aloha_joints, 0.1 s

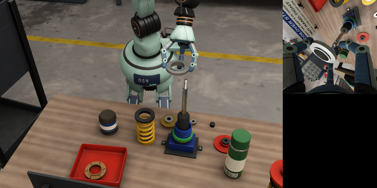R joints -34 -8 109 -39 50 -57, 438 159 398, 55 -11 -83, -25 92 -29, 80, tips 0 -56 146, 31 18 145, -45 28 147. Torso joints 166. Base. Camera 1410 129 1097, -75 -9 -65, -8 100 -4
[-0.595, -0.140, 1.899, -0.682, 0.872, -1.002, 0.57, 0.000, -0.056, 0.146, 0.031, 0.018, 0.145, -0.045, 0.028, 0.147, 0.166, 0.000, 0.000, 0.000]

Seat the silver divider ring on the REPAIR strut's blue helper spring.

[-0.611, -0.062, 1.819, -0.682, 0.867, -1.006, 0.46, 0.000, -0.044, 0.146, 0.031, 0.018, 0.145, -0.035, 0.013, 0.145, 0.166, 0.000, 0.000, 0.000]
